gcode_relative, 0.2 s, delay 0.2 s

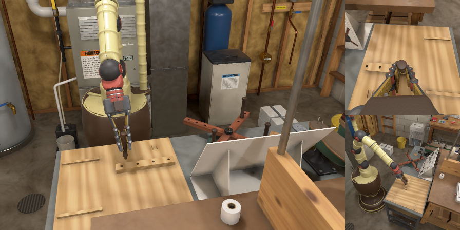R 581 -179 110, 52 -9 -85, -17 -98 0, 15. Base. Camera 1447 -495 793, -73 44 -52, 51 86 1

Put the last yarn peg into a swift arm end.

G91 G1 X-9.1 Y49.5 Z9.9 A0.0 B0.3 C6.6 S8.9
